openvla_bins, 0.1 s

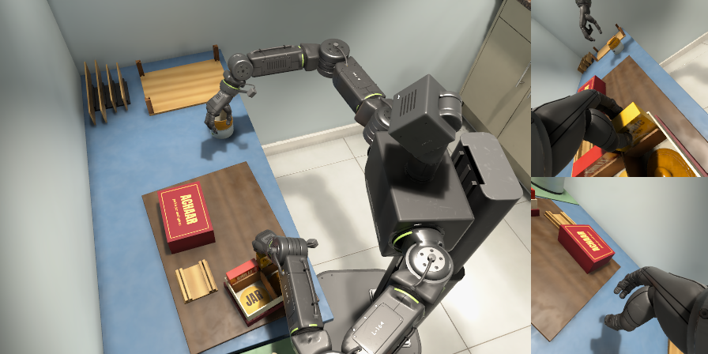R -145 -169 1361, 4 67 74, -85 41 -32, 36, tips 12 15 105, 20 63 106, 5 64 106, -9 34 55, -18 32 50. L 12 208 1163, -2 60 80, 53 68 -50, 21, tips 13 -22 104, 20 -55 106, 5 -55 105, -8 -35 50, -18 -34 45. Base. Camera 1163, 0 -61 -79

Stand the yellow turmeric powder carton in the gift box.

128 128 128 128 128 128 113 128 128 128 128 128 128 128 128 128 128 128 128 128 128 128 128 129 130 128 128 128 18 128 128 128 128 128 128 128 128 128 128 128 128 128 128 128 128 128 128
